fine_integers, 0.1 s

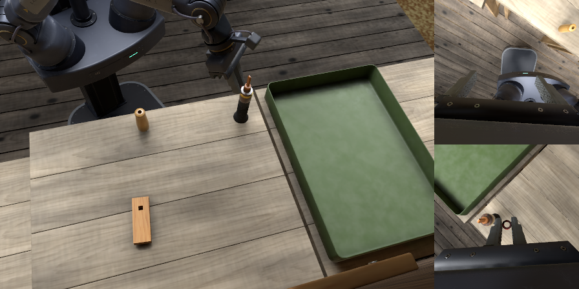R 615 127 222, 38 18 -91, 43 -90 0, 17. L 325 193 356, 0 0 -100, 0 -100 0, 110. Base. Camera 968 -289 904, -33 34 -88, 64 77 6
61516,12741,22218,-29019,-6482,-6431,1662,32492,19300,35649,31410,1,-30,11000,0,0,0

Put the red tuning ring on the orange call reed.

60503,16851,23238,-28864,-6966,-6387,0,32498,19297,35647,31419,0,-16,11000,0,-2,1
